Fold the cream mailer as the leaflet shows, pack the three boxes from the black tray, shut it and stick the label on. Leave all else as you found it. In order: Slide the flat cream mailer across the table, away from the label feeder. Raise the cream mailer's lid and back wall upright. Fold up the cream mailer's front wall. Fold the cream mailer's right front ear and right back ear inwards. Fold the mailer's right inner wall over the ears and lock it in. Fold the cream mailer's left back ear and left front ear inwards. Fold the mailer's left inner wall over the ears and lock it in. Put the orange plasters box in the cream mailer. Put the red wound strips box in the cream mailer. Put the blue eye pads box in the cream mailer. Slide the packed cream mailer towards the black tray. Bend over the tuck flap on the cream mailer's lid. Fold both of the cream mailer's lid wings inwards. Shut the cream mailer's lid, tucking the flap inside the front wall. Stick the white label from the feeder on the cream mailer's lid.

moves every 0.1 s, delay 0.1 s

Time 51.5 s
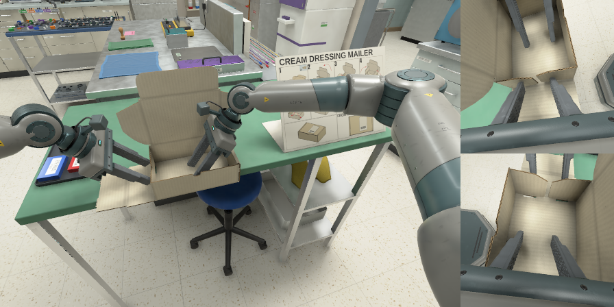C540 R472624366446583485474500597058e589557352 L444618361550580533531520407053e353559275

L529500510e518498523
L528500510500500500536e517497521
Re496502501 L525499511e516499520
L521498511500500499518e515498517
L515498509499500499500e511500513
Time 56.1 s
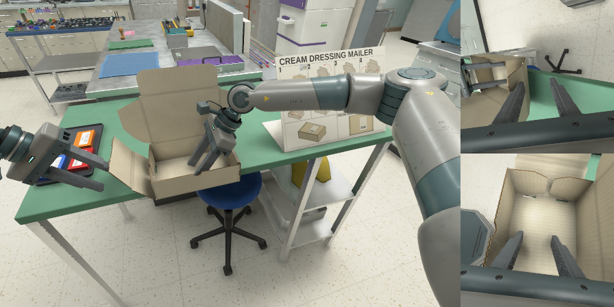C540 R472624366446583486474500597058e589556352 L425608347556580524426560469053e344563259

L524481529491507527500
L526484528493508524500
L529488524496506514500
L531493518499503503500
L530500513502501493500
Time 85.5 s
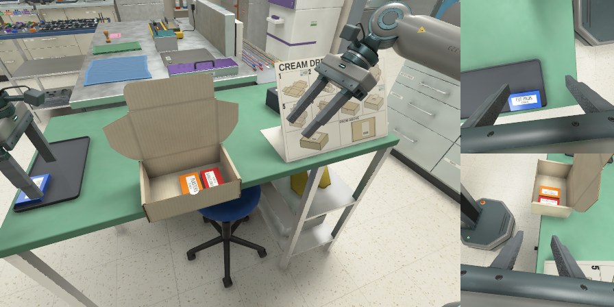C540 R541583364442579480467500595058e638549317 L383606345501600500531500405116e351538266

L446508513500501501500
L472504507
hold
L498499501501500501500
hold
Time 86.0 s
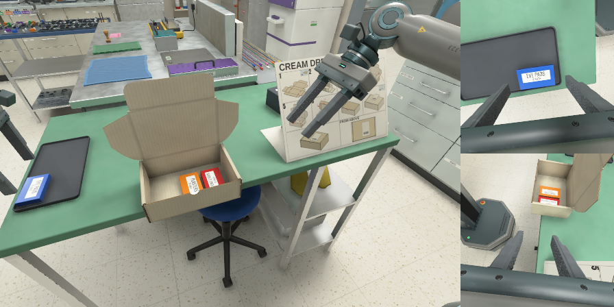C540 R541583364442579480467500595058e638549317 L366608349500600499530499405116e350541266

hold
L500516499
L500532499500499500497
L500542499
L499540499
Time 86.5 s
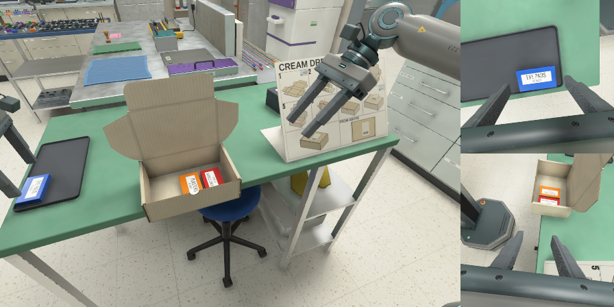C540 R541583364442579480467500595058e638549317 L366614350500600500531500405113e349543266

L499527499
hold
hold
L500501499500500500493
hold
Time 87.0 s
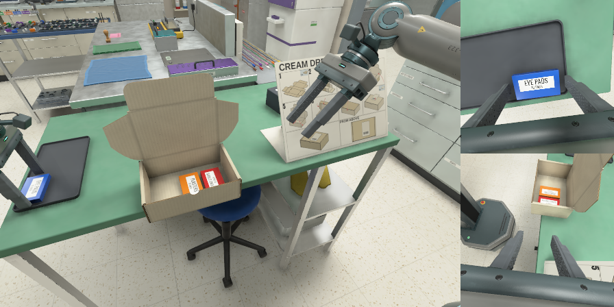C540 R541583364442579480467500595058e638549317 L366622350500600500531500405113e349548266

hold
hold
L500499499501500500485
hold
hold
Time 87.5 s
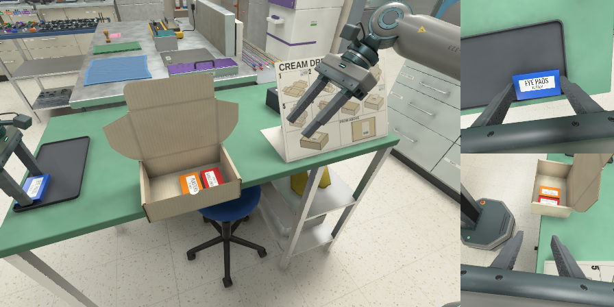C540 R541583364442579480467500595058e638549317 L366623350500600500531500405093e349548266

hold
L502481498
L507464497
L525455492
L545459486e505477503
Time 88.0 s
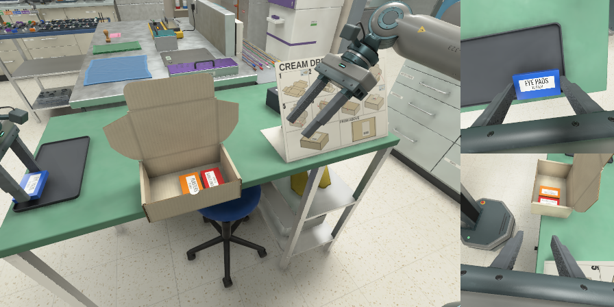C540 R541583364442579480467500595058e638549317 L367617349500600500531500405093e349547266

L566468480e507479506
L578475476e509480509
L586479474e512483514
L589480473e516482519
L590481472e521482525
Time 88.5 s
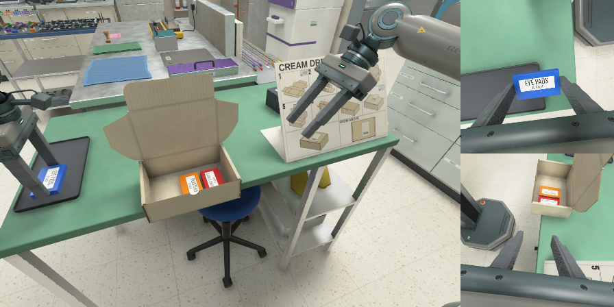C540 R541583364442579480467500595058e638549317 L393606342499600501531501405093e351539267

L590481473e525481529
L590484478e533479536
L590488486
L589495501499499499500
L588501515
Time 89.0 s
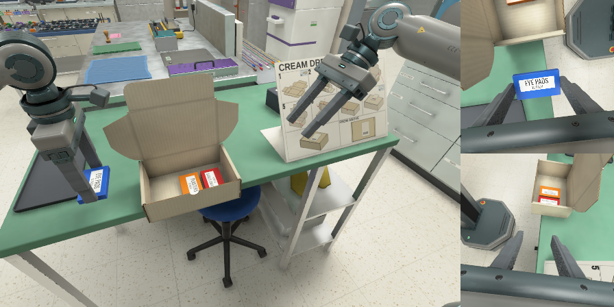C540 R541583364442579480467500595058e638549317 L426600335499600501531501405093e360531277

L587507527
L583510531e568500555
L561508524e552503540
L536504514e531501522
hold
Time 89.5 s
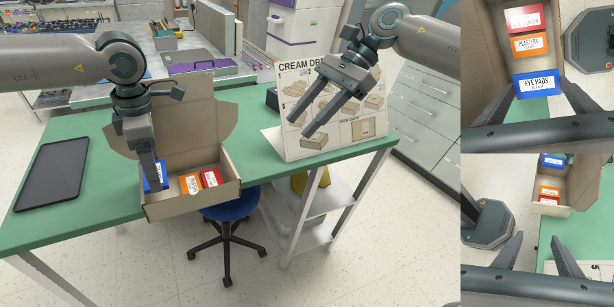C540 R541583364442579480467500595058e637549317 L456602343499600499532499405093e383529298

hold
hold
hold
L499515502
L498530504
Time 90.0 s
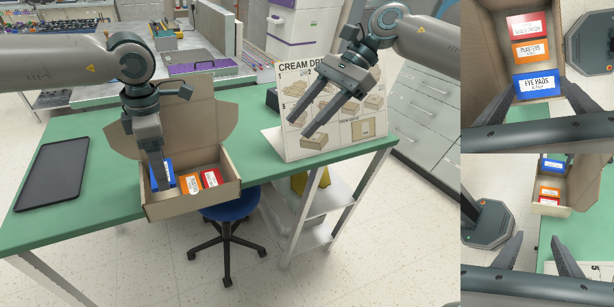C540 R541583364442579480467500595058e637548317 L459603345500600500532500405093e386529300

L498545504
L498549503
L499544501
L499536499
L500523498
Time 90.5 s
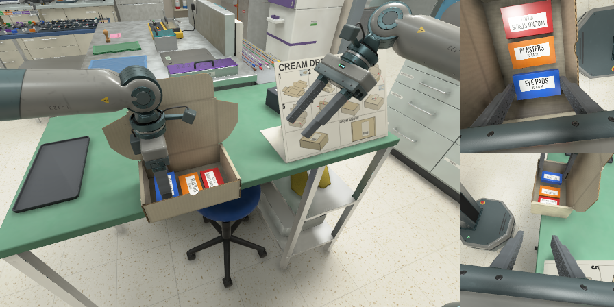C540 R541583364442579480467500595058e637548317 L458618346500600499532499405093e386538302

hold
hold
hold
hold
L499499499500500500509
hold
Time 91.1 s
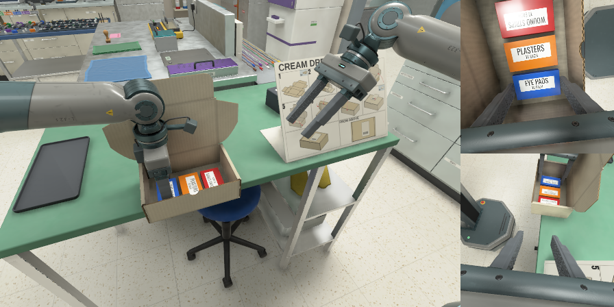C540 R541583364442579480467500595058e637549317 L458623346500600500532500405093e386541303

hold
hold
R498499498 L500496499
R488503493502500496500 L500480498
R477507487503500492496 L500461497501499500500e501476495
R467510482504500489500 L497442494501499499500e496466489
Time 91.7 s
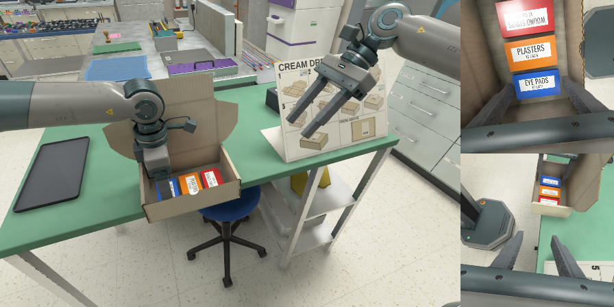C540 R541584364442579480467500595058e637548317 L458622346500600500532500405102e386541303

R463512480504500488495 L492434491501500497496
R462512479505500487500 L478438484503501492500
R461512480505500487497 L463449476505503487496
R461512480505500487500 L448461469507504483500
R460512479505500487500e462482529 L438469465508505480496
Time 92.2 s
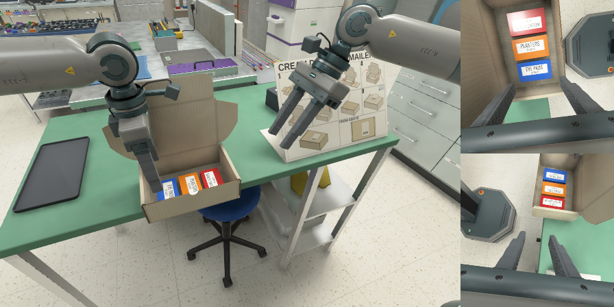C540 R527588357455588485467500595049e629544325 L453600342506600503532501405094e377530294

R461512479505500487500e459481529 L434472463508505478500
R462512479505500487494e454478529 L436474464507504478500
R459513478505500486500e446476531 L446478478498494478500
R455514476505500485497 L458482494487483478500
R452515475506499484500 L468486509477474477500
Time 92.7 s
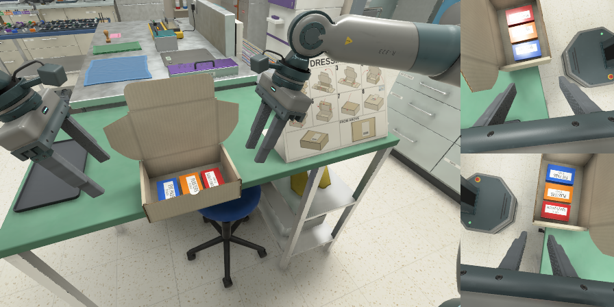C540 R513593350472595490467500595043e614537336 L431589330533594511528501404090e349538264

R451517475506499483496 L473487516472470477500
R452517475506500484500 L474487519471468477500e498512500
R455519475506500485494 L474486519471468477497e499512502
R465528479505500488500 L474486520471468477500e500511504
R477537486 L475486521471468478500
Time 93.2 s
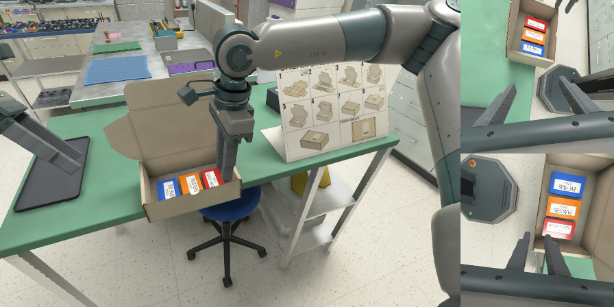C540 R495600341493600497467500594030e584527347 L419584335559581498554459427087e346544259

R489540493 L475485522470468478500
R497536497500500499495e486517507 L476484524470468478500
R501526498e494514505 L476484525470468477500
R501517498500500500497e496509503 L474485525471468477500
R501510499 L473485525471468477500
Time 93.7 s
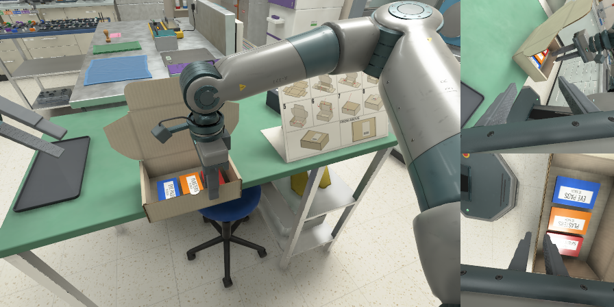C540 R489613337500600500467500594025e571530351 L409579344581559500557422476087e346549259

R501505499500500500478 L473486524472469479500
L481489518479477484500
R501500499 L489493511
hold
hold
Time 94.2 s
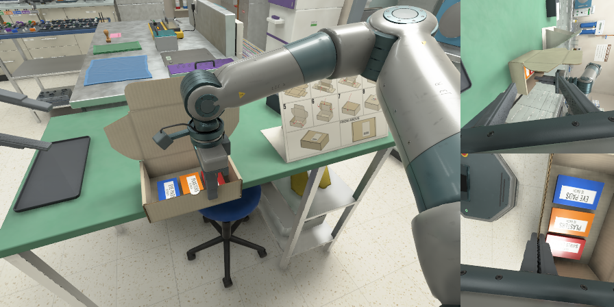C540 R489616338501600500467500594002e571532352 L400575352591539515536409521087e344553257

hold
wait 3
L503499499
hold
hold
hold
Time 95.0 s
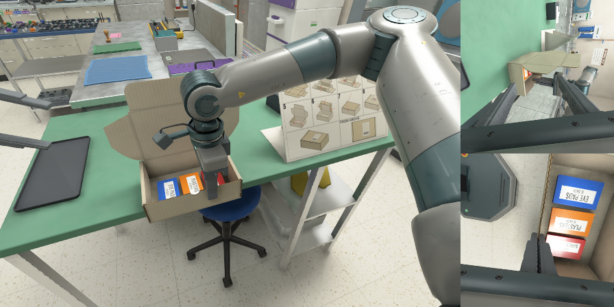C540 R489616338501600500467500594002e571532352 L400575353591538516534409523087e344553257

hold
R492500505 L498496505495494496500
R482500510 L495494511489489492500
R473500516 L491492516484484488500
R469500518 L489492519482482487500
R469500519 L488492520482481486500
